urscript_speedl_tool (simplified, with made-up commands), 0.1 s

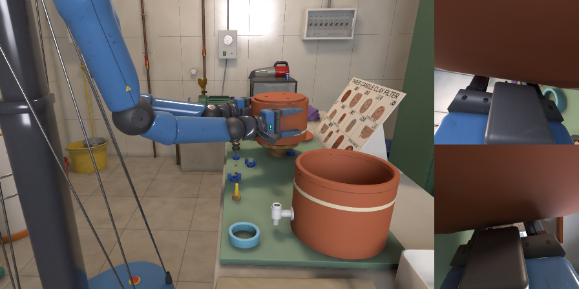R 257 252 941, 95 -4 30, -4 -100 -1, 61. L 181 253 1155, 93 -3 36, 3 100 1, 61. Base. Camera 1223, 0 33 94, 100 1 0

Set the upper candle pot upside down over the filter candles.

right: speedl(in_tool([0.001, -0.082, -0.003, 0.00, 0.00, 0.00]), a=5)
right: rq_move(88)
left: speedl(in_tool([-0.001, 0.082, -0.003, 0.00, 0.00, 0.00]), a=5)
left: rq_move(88)
set_base([0.000, 0.000, 0.00])
